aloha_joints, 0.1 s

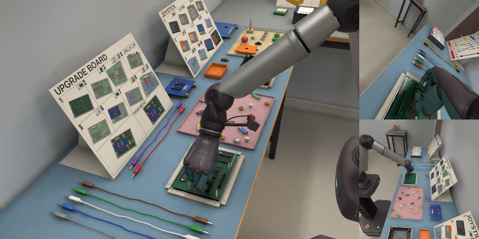R joints -11 30 7 100 46 46 -102, 479 241 23, 1 0 -100, 6 100 0, 9, tips 17 30 106, 18 64 108, 6 44 74, -10 40 64, -21 39 59. Torso joints 596. Base. Camera 276 859 693, 33 -75 -57, -92 -39 -3
[-0.195, 0.522, 0.118, 1.747, 0.804, 0.800, -1.778, 0.09, 0.017, 0.030, 0.106, 0.018, 0.064, 0.108, 0.006, 0.044, 0.074, -0.010, 0.040, 0.064, -0.021, 0.039, 0.059, 0.596, 0.000, 0.000, 0.000]

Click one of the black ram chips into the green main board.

[-0.193, 0.540, 0.113, 1.716, 0.794, 0.814, -1.770, 0.03, 0.017, 0.034, 0.106, 0.018, 0.060, 0.108, 0.006, 0.044, 0.074, -0.010, 0.040, 0.066, -0.021, 0.039, 0.060, 0.596, 0.000, 0.000, -0.001]
